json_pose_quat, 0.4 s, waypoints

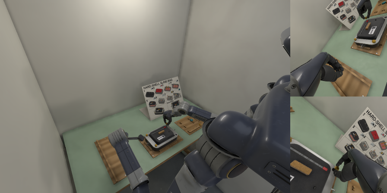R 568 -90 883, 0 0 -100, 100 -1 0, 4, tips 15 33 124, 16 59 126, 7 44 65, -10 43 57, -22 41 52. L 497 300 943, 0 0 -100, -87 50 0, 0, tips 15 -42 124, 24 -50 125, 6 -50 125, -10 -41 60, -21 -40 54. Base. Camera 4 522 1623, 69 -49 -53, -57 -82 3
{"right": {"position": [0.568, -0.090, 0.883], "rotation": [0.001, 0.709, 0.705, -0.001], "gripper": 0.004, "thumb": [0.015, 0.033, 0.124], "index": [0.016, 0.059, 0.126], "middle": [0.007, 0.044, 0.065], "ring": [-0.010, 0.043, 0.057], "little": [-0.022, 0.041, 0.052]}, "left": {"position": [0.497, 0.300, 0.943], "rotation": [0.001, 0.500, -0.866, -0.002], "gripper": 0.000, "thumb": [0.015, -0.042, 0.124], "index": [0.024, -0.050, 0.125], "middle": [0.006, -0.050, 0.125], "ring": [-0.010, -0.041, 0.060], "little": [-0.021, -0.040, 0.054]}, "base": [0.000, 0.000, 0.000]}

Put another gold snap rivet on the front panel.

{"right": {"position": [0.567, -0.090, 0.872], "gripper": 0.000, "thumb": [0.016, 0.041, 0.122], "index": [0.017, 0.051, 0.124], "middle": [0.007, 0.045, 0.064]}, "left": {"position": [0.497, 0.300, 0.944], "thumb": [0.015, -0.046, 0.123], "index": [0.023, -0.048, 0.124], "middle": [0.006, -0.048, 0.124]}}
